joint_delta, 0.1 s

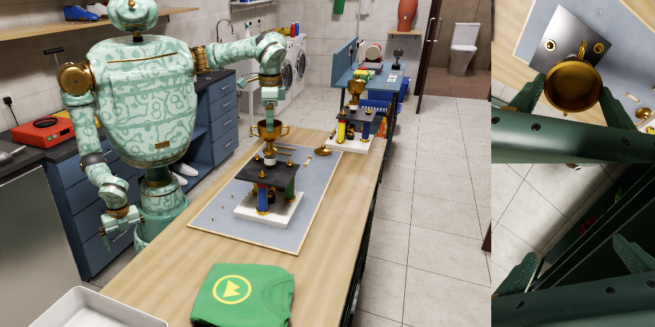R joints 6 2 -3 99 48 -127 49, 374 -235 806, 0 0 -100, 0 100 0, 110. L joints 112 34 -102 75 142 -113 132, 548 232 1185, 0 0 -100, -82 57 0, 78. Torso joints 416. Base. Camera 1391 -341 1581, -77 44 -46, 51 86 -3

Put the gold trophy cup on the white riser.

L496502500506494505499486 B500500500
